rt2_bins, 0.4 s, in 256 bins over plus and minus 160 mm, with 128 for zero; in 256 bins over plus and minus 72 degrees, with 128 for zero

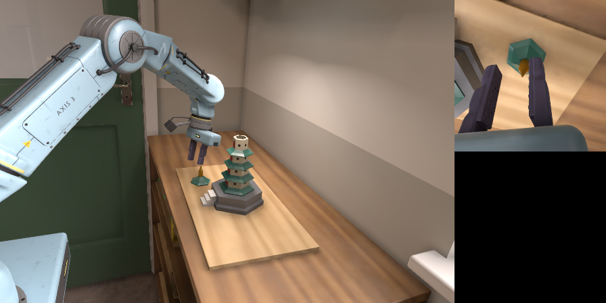R 517 347 97, -22 -12 -97, -47 89 0, 30. Camera 317 -457 464, 33 86 -39, 94 -34 6

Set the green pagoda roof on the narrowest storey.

0 134 130 118 128 128 128 148
